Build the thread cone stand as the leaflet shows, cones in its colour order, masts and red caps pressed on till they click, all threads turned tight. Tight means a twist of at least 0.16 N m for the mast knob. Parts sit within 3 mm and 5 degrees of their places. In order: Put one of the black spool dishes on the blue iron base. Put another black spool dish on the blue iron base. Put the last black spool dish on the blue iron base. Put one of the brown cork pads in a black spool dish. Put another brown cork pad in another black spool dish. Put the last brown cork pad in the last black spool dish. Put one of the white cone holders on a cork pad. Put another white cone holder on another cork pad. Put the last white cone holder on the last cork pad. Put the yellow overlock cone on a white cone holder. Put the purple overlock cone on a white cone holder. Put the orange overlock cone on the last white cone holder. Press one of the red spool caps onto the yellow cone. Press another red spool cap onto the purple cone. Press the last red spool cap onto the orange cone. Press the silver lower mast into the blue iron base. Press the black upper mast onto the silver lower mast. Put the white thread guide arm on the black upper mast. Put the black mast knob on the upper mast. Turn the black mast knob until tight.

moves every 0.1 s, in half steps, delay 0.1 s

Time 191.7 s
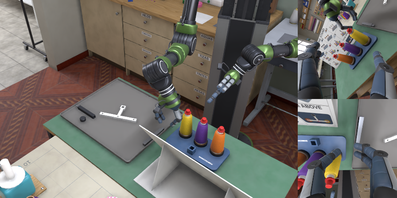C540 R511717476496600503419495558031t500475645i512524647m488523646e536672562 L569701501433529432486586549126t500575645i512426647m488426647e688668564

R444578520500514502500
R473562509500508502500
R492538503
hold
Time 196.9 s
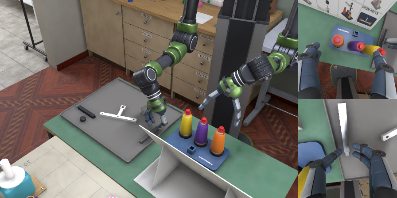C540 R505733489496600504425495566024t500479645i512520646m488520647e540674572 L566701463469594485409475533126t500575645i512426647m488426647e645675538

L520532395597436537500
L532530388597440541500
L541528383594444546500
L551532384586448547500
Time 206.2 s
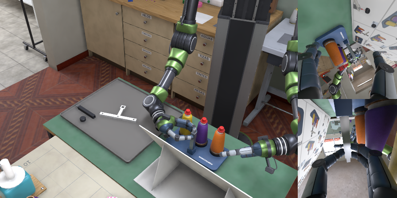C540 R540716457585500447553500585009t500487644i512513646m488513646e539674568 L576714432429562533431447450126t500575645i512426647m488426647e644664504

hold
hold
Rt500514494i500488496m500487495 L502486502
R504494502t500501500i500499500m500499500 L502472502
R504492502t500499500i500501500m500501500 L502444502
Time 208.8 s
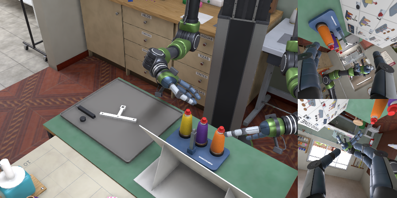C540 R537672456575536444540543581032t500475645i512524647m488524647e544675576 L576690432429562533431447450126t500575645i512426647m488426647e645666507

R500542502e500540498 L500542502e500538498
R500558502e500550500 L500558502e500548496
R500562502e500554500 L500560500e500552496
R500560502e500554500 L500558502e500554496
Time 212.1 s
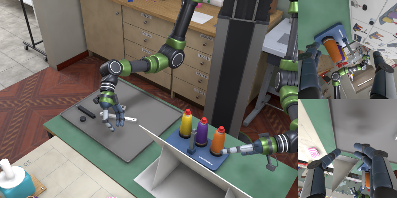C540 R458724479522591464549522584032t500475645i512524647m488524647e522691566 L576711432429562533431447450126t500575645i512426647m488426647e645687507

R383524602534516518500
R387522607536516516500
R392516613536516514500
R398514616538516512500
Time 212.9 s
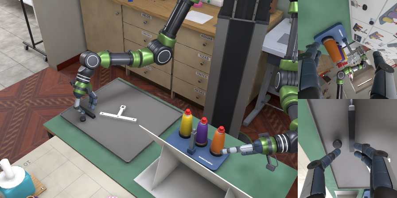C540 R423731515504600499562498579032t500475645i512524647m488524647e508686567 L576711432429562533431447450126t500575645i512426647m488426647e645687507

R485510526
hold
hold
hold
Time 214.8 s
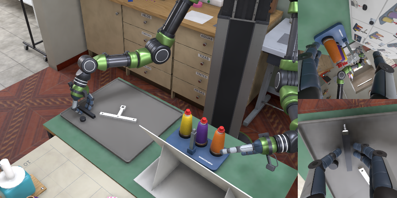C540 R420739520503600504564495577023t500479645i512520647m488519647e508686568 L576711432429562533431447450126t500575645i512426647m488426647e645687507

Rt500505500i500495500m500494500
Rt500505500i500495500m500494500
Rt500505500i500495500m500494500
Rt500502500i500495500m500499499
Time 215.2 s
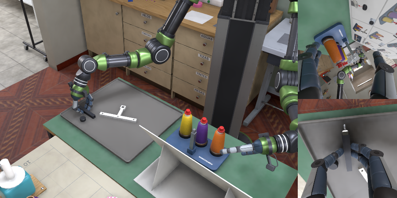C540 R420739520503600504564495577014t500484646i512515647m488514647e508686568 L576711432429562533431447450126t500575645i512426647m488426647e645687507

Rt500505498i500496499m500494498
Rt500517492i500488494m500485493
Rt500527485i500480490m500477489
Rt500529482i500477488m500475487
R502492502t500528484m500475488
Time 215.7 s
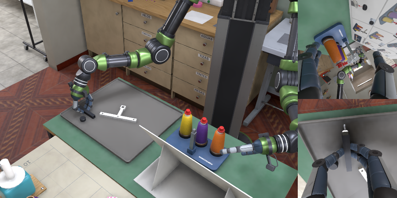C540 R420739520503600504564495577010t500486644i512513646m488513647e508686568 L576711432429562533431447450126t500575645i512426647m488426647e645687507

R502480502
R507466493500498502500
R514452480503494508500
R531454452506484517500
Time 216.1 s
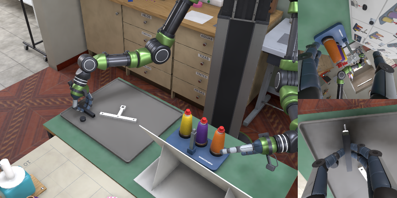C540 R420735519502600505563495577009t500487644i512513646m488513647e509686567 L576711432429562533431447450126t500575645i512426647m488426647e645687507

R553468420511474529500
R576482391517466540500
R593488377517460548500
R605484374516456553500
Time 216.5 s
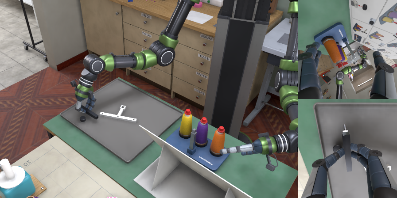C540 R430731504481598511550500587009t500487644i512513646m488513647e518689564 L576711432429562533431447450126t500575645i512426647m488426647e645687507

R611480377512454553500
R616472384508454553500
R621466392506454552500
R626458401504454552500
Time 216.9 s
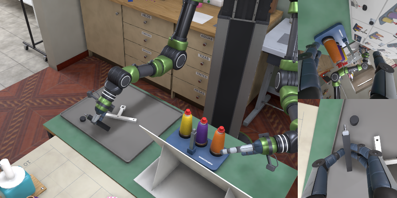C540 R445728486454588510528504596009t500487644i512513646m488513647e532693564 L576711432429562533431447450126t500575645i512426647m488426647e645687507

R629454409502454550500
R632448419497454549500
R635444427495454547500
R638440436493456547500t500526486i500476488
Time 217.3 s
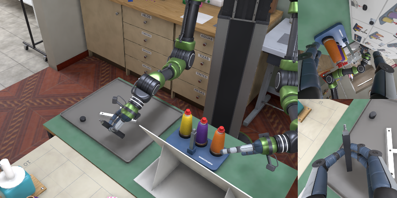C540 R465720470430571495501507600009t500487644i512513646m488513647e542696569 L576711432429562533431447450126t500575645i512426647m488426647e645687507

R639438444493456545500
R642436454491458543500
R642434460491458541500
R644434470489458542500
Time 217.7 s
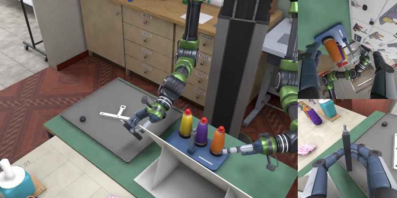C540 R491708459417548472472508596009t500487644i512513646m488513647e547697576 L576711432429562533431447450126t500575645i512426647m488426647e645687507

R642432476486458540500
R643432486484458538500
R644430494484460536500
R645432502484460536500
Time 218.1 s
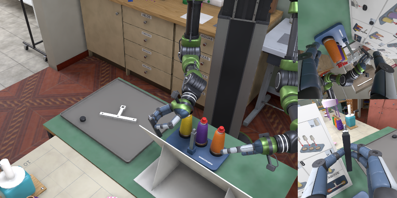C540 R514696455418526449449505586009t500487644i512513646m488513647e549698584 L576711432429562533431447450126t500575645i512426647m488426647e645687507

R644432510482460536500
R635442515481464532500
R615462517483468528500
R586488514488476519500
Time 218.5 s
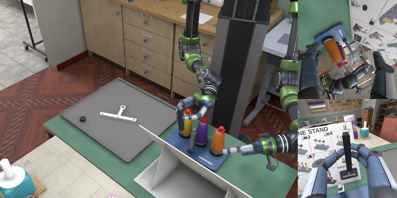C540 R535687456426508433433502574009t500487644i512513646m488513647e548698591 L576711432429562533431447450126t500575645i512426647m488426647e645687507

R551508508493484513500
R525516505
R506512503
hold
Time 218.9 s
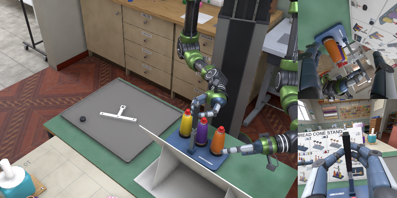C540 R544687457432500427427500568009t500487644i512513646m488513647e548697593 L576711432429562533431447450126t500575645i512426647m488426647e645687507

hold
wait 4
R498498504
hold
hold
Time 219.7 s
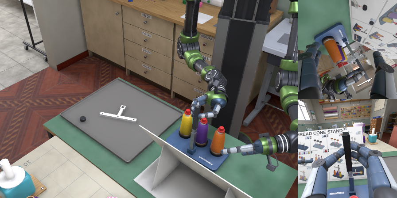C540 R543688457432500427427500568009t500487644i512513646m488513647e547697593 L576711432429562533431447450126t500575645i512426647m488426647e645687507

Rt500525487m500474487
R500500502
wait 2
R500500502500504500500
R500502504500508500500
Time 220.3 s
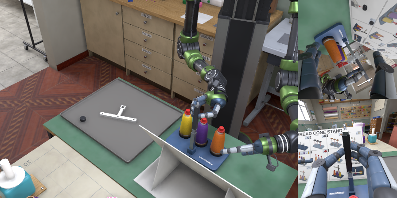C540 R543688457432500427427499568009t500487644i512513646m488513647e547697593 L576711432429562533431447450126t500575645i512426647m488426647e645687507

R503506506500510500500
R503510506498510498500
R503514506498508498500
R500520504
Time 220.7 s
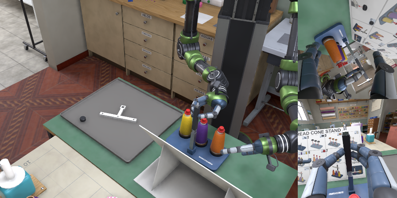C540 R544689457428500430430500572009t500487644i512513646m488513647e548697592 L576711432429562533431447450126t500575645i512426647m488426647e645687507

R500526504500502500500
R500528504
R500530502
R500528502
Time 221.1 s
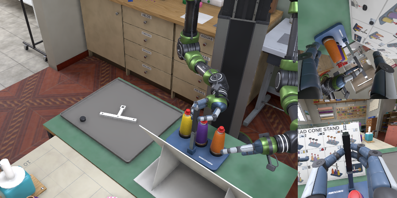C540 R544694458427500431431500573009t500487644i512513646m488513647e548697592 L576711432429562533431447450126t500575645i512426647m488426647e645687507

R500522502i500475487
R500522502
hold
Rt500527484i500477489m500475488
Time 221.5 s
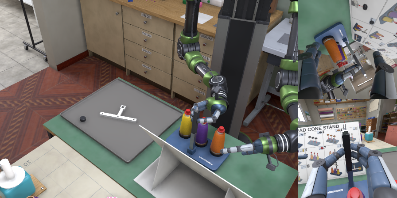C540 R544695458427499431431500573009t500487644i512513646m488513647e548697591 L577711432429562533431447450126t500575645i512426647m488426647e645687507

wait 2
R498516502
R498512502
R498506502
R498500502
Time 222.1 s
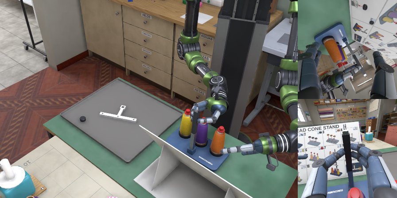C540 R544695458427499431431500573009t500487644i512513646m488513647e548698591 L576711432429562533431447450126t500575645i512426647m488426647e645687507

R500496502
R500494504
hold
hold
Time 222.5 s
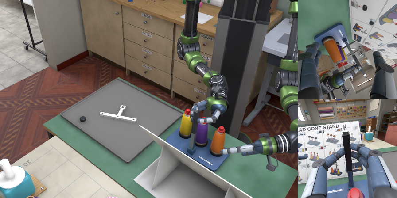C540 R544695458427500431431500573009t500487644i512513646m488513647e548698592 L576711432429562533431447450126t500575645i512426647m488426647e645687507

hold
R500494502t500521489i500482492m500481491
Rt500507497i500494498m500493498
R500492502t500499500i500501500m500501500
R500490502t500498500i500502500m500502500
R500480502t500497500i500503500m500503500
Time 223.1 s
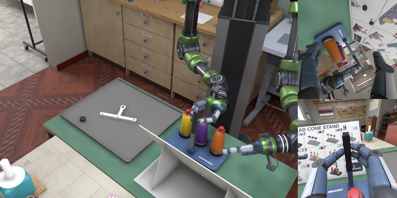C540 R544694458427500431431500573014t500485644i512515647m488515647e548697592 L576711432429562533431447450126t500575645i512426647m488426647e645687507

R500472502t500497500i500504500m500504500
R500464502t500491501i500508500m500509500
R500462502t500493501m500507500
R500470502
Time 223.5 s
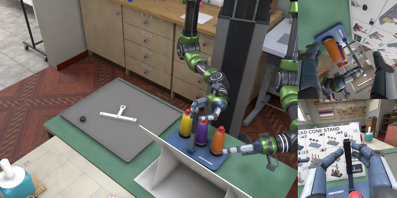C540 R544689458427500431431500573027t500478645i512522647m488522647e548697591 L576711432429562533431447450126t500575645i512426647m488426647e645687507

Rt500498501
hold
Rt500499500
hold
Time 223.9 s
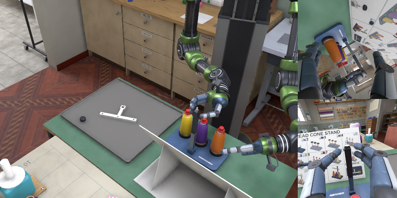C540 R544687458427500431431500573032t500475645i512524647m488524647e548698591 L576711432429562533431447450126t500575645i512426647m488426647e645687507

hold
R500496504 L500496502
R500488504e500490498 L500488502e500488498
R500476504e500476498 L500476502e500476498
R500460502e502460498 L500460502e500458498
R500448502e502450498 L500446502e500448498
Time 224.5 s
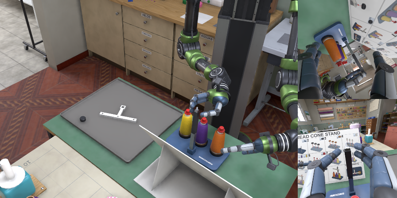C540 R544684458427500431431500573032t500475645i512524647m488524647e548695591 L576708432429562533431447450126t500575645i512426647m488426647e645684507

R500434502e502446496 L500434502e500444498
R498432502e502446496 L500432502e500444498
R498436502e502446496 L500438502e500444498
R500442502e502446498 L500442504e500444498
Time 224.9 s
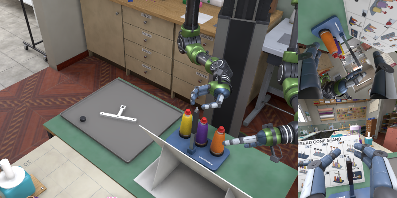C540 R544673458427500431431500573032t500475645i512524647m488524647e548686591 L577697432429562533431447450126t500575645i512426647m488426647e645675507

R500444502e500444498 L498444502e500444498
R500444502e500444498 L498442502e500444498
R500442502e500444498 L498442502e500444498
R500442502e500444498 L500442502e500444498
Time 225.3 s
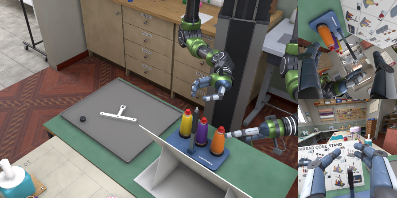C540 R544664458427500431431500573032t500475645i512524647m488524647e548677591 L576688432429562533431447450126t500575645i512426647m488426647e645666507

R500442504e500444498 L500442504e500444498
R500444504e500444498 L500444504e500444498
R500446504e500444498 L500446502e500444498
R500446502e502446498 L500446502e500444496
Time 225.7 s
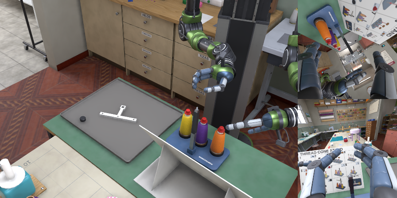C540 R544655458427500431431500573032t500475645i512524647m488524647e548668591 L576679432429562533431447450126t500575645i512426647m488426647e645657507

R500446502e502446498 L500446502e500444496
R500444502e502446498 L500444502e500444498
R498444502e500446498 L500444502e500444498
R498450502e500446498 L500450502e500444498
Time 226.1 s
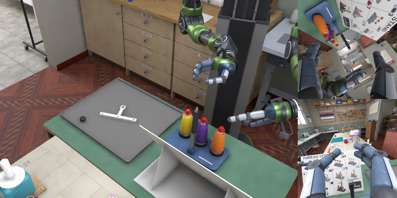C540 R544645458427500431431500573032t500475645i512524647m488524647e548659591 L576669432429562533431447450126t500575645i512426647m488426647e645648507

R498462502e500450500 L500462504e500448498
R500478504e500466500 L500476504e500464498
hold
hold
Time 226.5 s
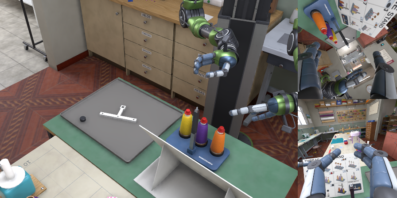C540 R544641458427500431431500573032t500475645i512524647m488524647e548652591 L577666432429562533431447450126t500575645i512426647m488426647e645642507

R500498502
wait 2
R503500510502502502500t500494500i500506500m500506499
R500504516505506508500t500486500i500514500m500514499
R472518517517516522500t500478500i500522500m500522500
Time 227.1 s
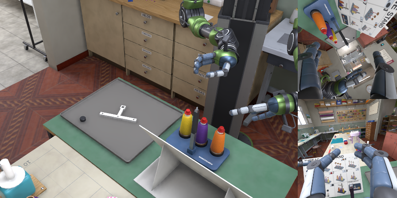C540 R544642459426500432432498574048t500467645i512532647m488532647e548652592 L577665432429562533431447450126t500575645i512426647m488426647e645642507

R435532513530528537500t500474500i500526500m500526500
R392546504546538551500t500475500i500525500m500525500
R365556497559542560500
R350564495571542560500
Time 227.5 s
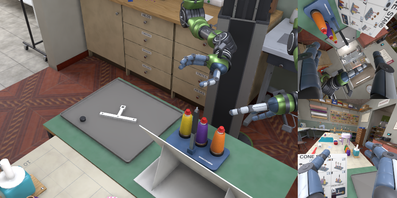C540 R530648460416494446450467580100t500441646i512558647m488557647e549652589 L577665432429562533431447450126t500575645i512426647m488426647e645642507

R347572497579538560500
R347576503586534553500
R350582509594528546500
R353586516599522537500
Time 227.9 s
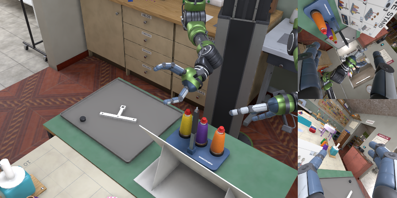C540 R504660460410488459483422560105t500438646i512560647m488560647e549652580 L577665432429562533431447450126t500575645i512426647m488426647e645642507

R358592522602516529500
R364598529602510517500
R371604535601506507500
R380608546600500497500
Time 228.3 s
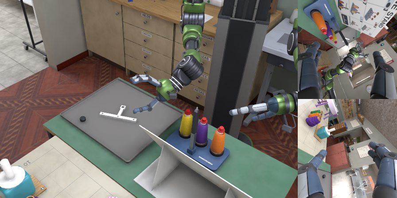C540 R482676464408498461498400508105t500438646i512560647m488560647e547651572 L576665432429562533431447450126t500575645i512426647m488426647e645642508

R387610555599496489500
R399614566596492479500
R410616575593490469500
R423616587588486458500
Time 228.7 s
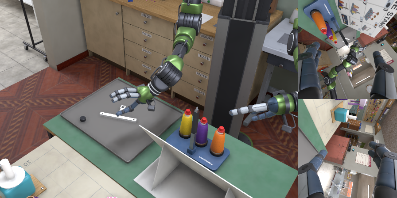C540 R464696474410527465491411455105t500438646i512560647m488560647e542650566 L576665432429562533431447450126t500575645i512426647m488426647e645642508

R436616598585484448500
R454612610579480437500
R471606618574478427500
R494596627567474416500
